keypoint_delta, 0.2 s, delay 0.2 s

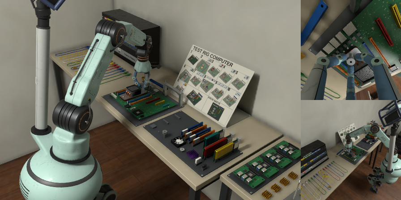R -37 831 1525, 0 100 0, -57 0 -82, 25, tips 0 -21 147, 18 10 147, -18 10 147. Base. Camera 891, 0 52 85, 100 0 0

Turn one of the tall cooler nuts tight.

R500500500488501482512501518t500506499i493497498m506497498 B500500500
